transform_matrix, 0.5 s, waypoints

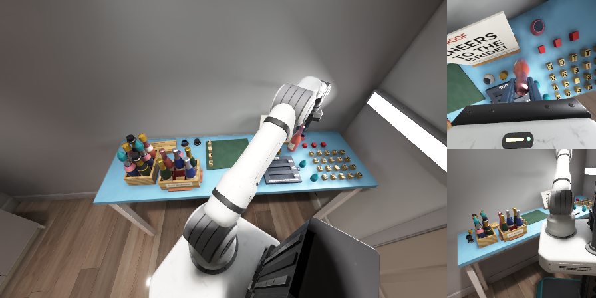R -24 -702 180, 0 0 -100, -94 -34 0, 26. Base. Head -57 49. Camera -34 83 765, 36 -55 -75, -84 -55 0
matrix: 0.335 -0.942 0.000 -0.024 -0.942 -0.335 0.002 -0.702 -0.002 -0.001 -1.000 0.180; gripper: 0.026
base: 0.000 0.000 0.000
head: -0.994 0.849

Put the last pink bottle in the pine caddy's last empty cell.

matrix: 0.478 -0.879 0.002 0.010 -0.879 -0.478 0.000 -0.642 0.001 -0.002 -1.000 0.248; gripper: 0.000
head: -0.991 0.848
